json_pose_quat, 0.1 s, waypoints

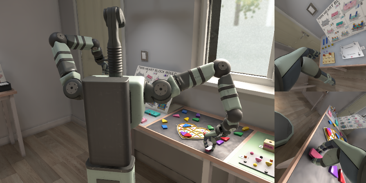R 143 -470 14, 0 -1 -100, 75 66 0, 19, tips 13 22 106, 20 53 106, 6 54 107, -8 34 55. L 524 202 307, 0 0 -100, -100 0 0, 81, tips 13 10 103, 18 -89 104, 3 -89 105, -11 -90 102. Base. Camera -914 -262 661, 94 16 -31, 16 -99 -2
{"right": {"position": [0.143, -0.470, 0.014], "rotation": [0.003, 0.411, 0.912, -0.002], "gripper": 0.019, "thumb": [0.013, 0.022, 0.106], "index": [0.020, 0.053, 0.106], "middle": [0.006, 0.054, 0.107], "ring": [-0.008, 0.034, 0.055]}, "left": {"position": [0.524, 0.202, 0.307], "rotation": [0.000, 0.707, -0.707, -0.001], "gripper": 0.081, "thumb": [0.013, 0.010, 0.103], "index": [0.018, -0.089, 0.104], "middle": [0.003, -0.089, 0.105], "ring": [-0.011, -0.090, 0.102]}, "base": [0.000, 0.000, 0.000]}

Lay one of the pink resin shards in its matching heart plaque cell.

{"right": {"position": [0.143, -0.470, 0.018], "rotation": [0.003, 0.409, 0.912, -0.001], "gripper": 0.004, "thumb": [0.013, 0.029, 0.103], "index": [0.019, 0.051, 0.104], "middle": [0.005, 0.050, 0.104], "ring": [-0.008, 0.034, 0.053]}, "left": {"rotation": [0.000, 0.707, -0.707, 0.000]}}
